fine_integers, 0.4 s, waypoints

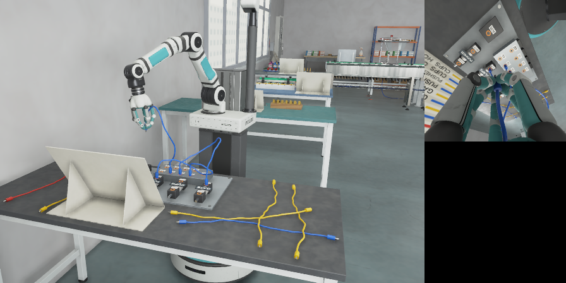R 621 -87 1089, -2 18 -98, -12 98 18, 8, tips 0 -12 145, 15 -5 146, 8 11 145, -5 8 146, -8 -3 146. Base. Camera 1951 869 1499, -87 -40 -29, -42 91 1
62136,-8719,108910,1907,-31134,-2866,766,0,-1224,14510,1544,-542,14650,818,1130,14533,-496,787,14587,-786,-309,14608,0,0,0

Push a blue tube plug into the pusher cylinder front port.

69113,-11938,104031,3252,-31107,-3490,1894,0,949,12958,-1863,568,11945,-1078,-1475,12036,1479,-2024,11789,2298,786,11815,-7,-7,0
